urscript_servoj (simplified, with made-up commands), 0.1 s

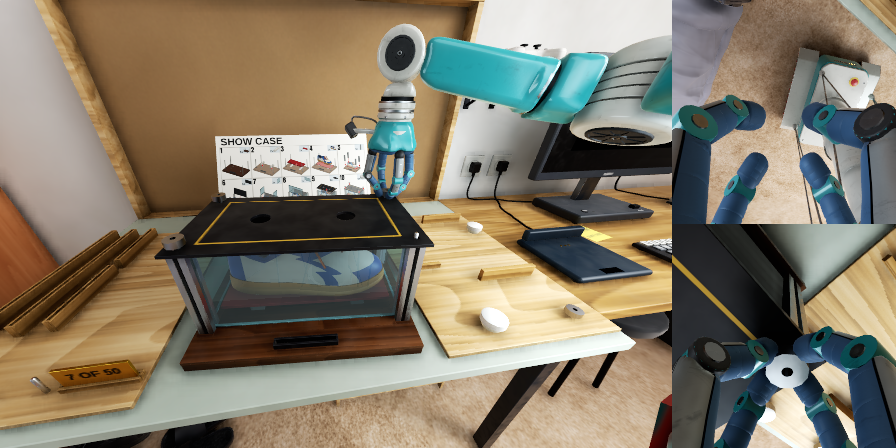R joints 43 59 -33 100 73 -103 151, 458 -357 195, -1 1 -100, -38 -93 -1, 17, tips 0 -14 123, 17 0 122, 0 16 123, -14 0 122. L joints 78 87 -66 125 -77 88 23, 365 333 312, 1 0 -100, 84 -54 1, 34, tips 0 24 123, 24 0 123, 0 -24 123, -23 0 123. Torso joints 490. Base. Head -32 29. Camera 153 -48 351, 74 -47 -48, -53 -85 0
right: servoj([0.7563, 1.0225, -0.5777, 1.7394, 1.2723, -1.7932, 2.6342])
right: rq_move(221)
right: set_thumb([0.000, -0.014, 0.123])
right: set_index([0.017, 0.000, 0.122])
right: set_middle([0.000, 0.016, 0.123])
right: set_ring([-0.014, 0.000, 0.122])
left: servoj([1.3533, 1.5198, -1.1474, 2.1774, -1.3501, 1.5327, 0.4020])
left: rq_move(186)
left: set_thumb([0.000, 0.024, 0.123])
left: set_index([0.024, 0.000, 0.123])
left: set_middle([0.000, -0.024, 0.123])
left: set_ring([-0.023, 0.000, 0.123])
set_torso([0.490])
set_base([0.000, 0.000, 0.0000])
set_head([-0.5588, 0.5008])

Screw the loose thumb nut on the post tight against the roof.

right: servoj([0.7416, 1.0087, -0.5493, 1.7440, 1.2514, -1.8105, 2.8871])
right: rq_move(224)
right: set_thumb([0.000, -0.015, 0.123])
left: set_index([0.023, 0.000, 0.123])
left: set_middle([0.000, -0.024, 0.124])
left: set_ring([-0.024, 0.000, 0.124])
set_base([0.000, 0.000, -0.0005])
set_head([-0.5566, 0.5007])
